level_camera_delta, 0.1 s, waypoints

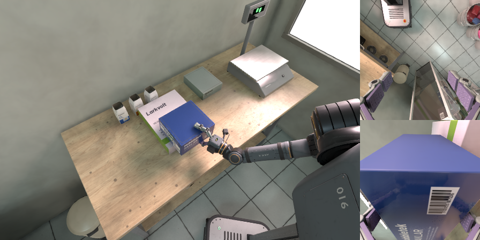R 68 805 498, -81 0 58, -1 100 0, 106. L -43 488 -251, 0 100 0, -15 0 -99, 106. Camera 922, 0 82 57, 100 0 0

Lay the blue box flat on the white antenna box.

R515503482501500499500 L500500500
